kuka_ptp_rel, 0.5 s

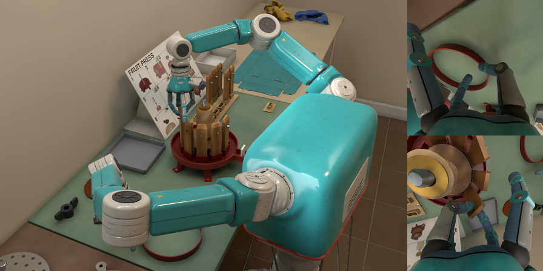R joints 124 31 -98 70 137 -80 11, 478 -2 988, -13 17 -98, 70 71 3, 5, tips 0 -9 122, 75 0 122, 0 9 122, -77 0 122. L joints 95 87 -99 112 -61 77 68, 369 352 833, -29 -18 -94, 79 52 -34, 20, tips 0 17 123, 96 0 108, 0 -16 123, -93 0 111. Torso joints 315. Base. Camera -257 950 1760, 45 -67 -59, -83 -56 0

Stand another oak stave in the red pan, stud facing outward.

R: PTP_REL {A1 -0.41, A2 0.13, A3 -0.06, A4 0.65, A5 -0.36, A6 0.63, A7 0.18}
R: GRIP(0.0)
L: GRIP(19.6)
